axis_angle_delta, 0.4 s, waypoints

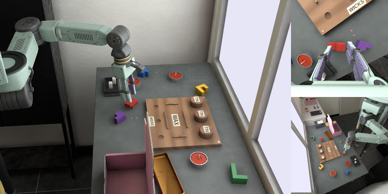R 646 77 830, 10 -13 -99, -80 -61 0, 43. Base. Camera 237 -954 1672, 33 72 -61, 91 -42 0

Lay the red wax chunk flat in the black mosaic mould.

position: 0.8 -1.4 0.1; rotation: 0.80 0.60 0.00 27.3
base: 0.0 0.0 0.0
